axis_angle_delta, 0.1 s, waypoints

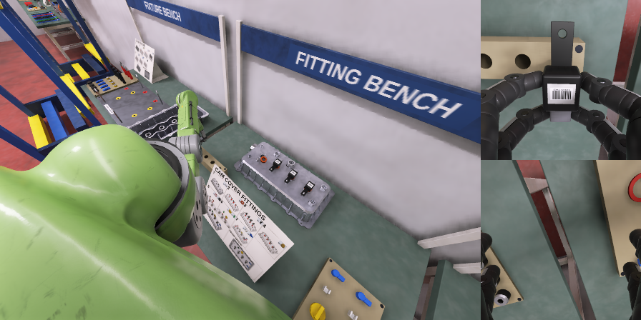R 147 -492 169, 0 0 -100, 42 91 0, 126, tips 18 -74 147, 18 74 147, -18 74 147, -18 -74 147. L 451 630 140, 0 0 -100, 14 99 0, 27, tips 18 22 146, 18 -22 145, -18 -16 145, -18 16 145. Base. Head 38 53. Camera 91 48 806, 47 37 -80, 61 -79 0

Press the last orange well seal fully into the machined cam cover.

right position: 0.0 0.0 -0.1; index: 0.0 0.0 0.0; middle: 0.0 0.0 0.0
left position: -0.1 0.0 -4.4; rotation: -0.35 0.05 0.94 0.5; gripper: 1.3; thumb: 0.0 -2.5 -1.1; index: 0.0 3.5 -1.8; middle: 0.0 2.5 -1.1; ring: 0.0 -2.6 -1.3
base: 0.0 0.0 0.0
head: -0.1 0.0
